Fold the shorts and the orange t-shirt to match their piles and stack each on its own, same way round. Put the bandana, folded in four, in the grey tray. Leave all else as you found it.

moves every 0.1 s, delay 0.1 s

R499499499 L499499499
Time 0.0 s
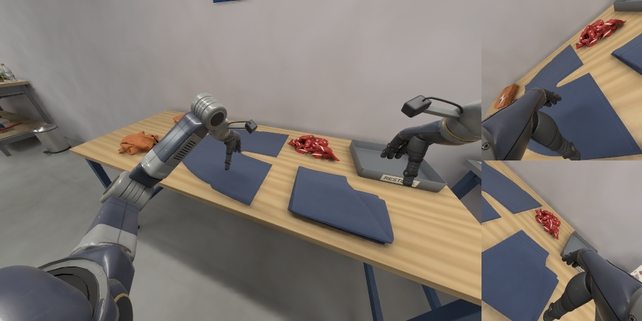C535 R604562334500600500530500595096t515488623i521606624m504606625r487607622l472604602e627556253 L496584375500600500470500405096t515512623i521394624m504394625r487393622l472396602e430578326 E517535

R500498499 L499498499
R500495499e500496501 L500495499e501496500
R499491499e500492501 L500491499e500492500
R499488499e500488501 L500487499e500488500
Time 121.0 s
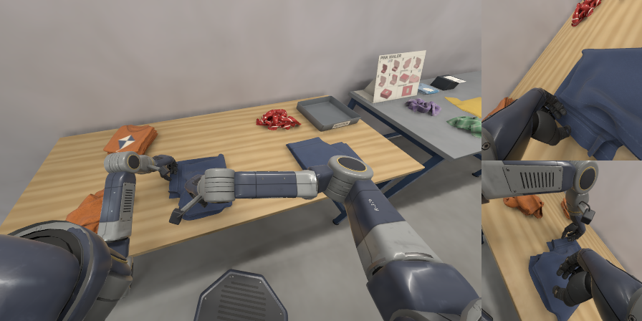C549 R471625316499600500430499571021t515529624i521564626m504565625r487566621l472567609e568581308 L429642354500600500476500403021t515471625i521435626m504435626r487435622l472433609e422627261 E509549

R535494497500509499500e526500494 L502505495500496500500
R529496497499508499500e521501494 L502504496500497500500
R521499497499505500500e516502494 L501504497500497501500
R511500498500502500500e509500497
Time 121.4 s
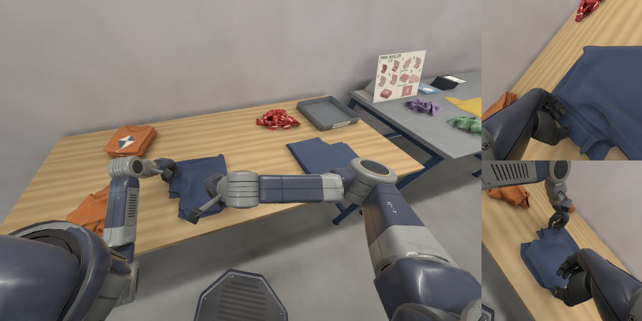C549 R485622315500600500440500580021t515529624i521564626m504565625r487566621l472567609e579581305 L429644352500600500482500402021t515471625i521435626m504435626r487435622l472433609e425629259 E509549

R504500498
hold
hold
L501502496
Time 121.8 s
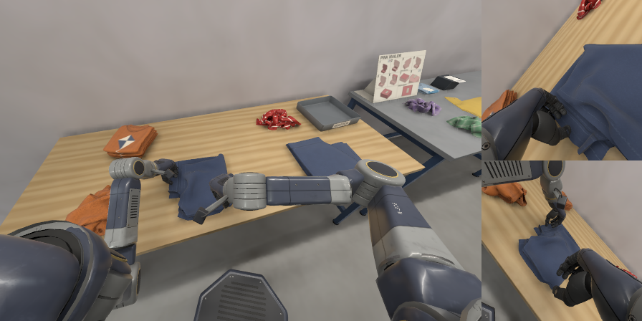C549 R488622314499600500442500581021t515529624i521564626m504565625r487566621l472567609e581581305 L429644352499600500484500401021t515471625i521435626m504435626r487435622l472433609e426630258 E509549

R501499499 L501504493
L502504489
L503503487
L504501485
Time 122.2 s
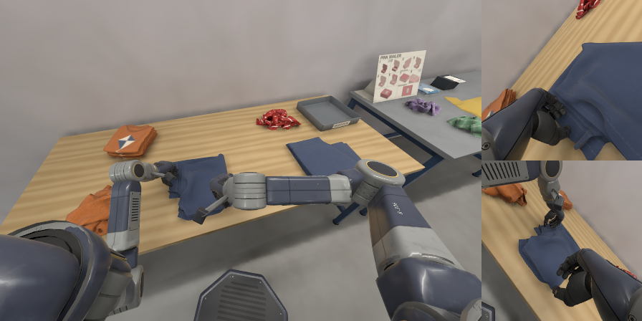C549 R488622314500600500442500581021t515529624i521564626m504565625r487566621l472567609e581581305 L430646349499600500483500401021t515471625i521435626m504435626r487435622l472433609e429631256 E509549

L505500485
L505500484
L505500483
L505500483
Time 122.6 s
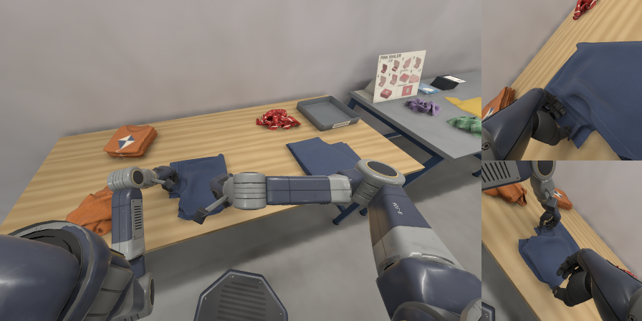C549 R488622314500600500442500581021t515529624i521564626m504565625r487566621l472567609e581581305 L431646343499600501483500401021t515471625i521435626m504435626r487435622l472433609e437633252 E509549

L504500484
L504499485
L504499486
L504496487
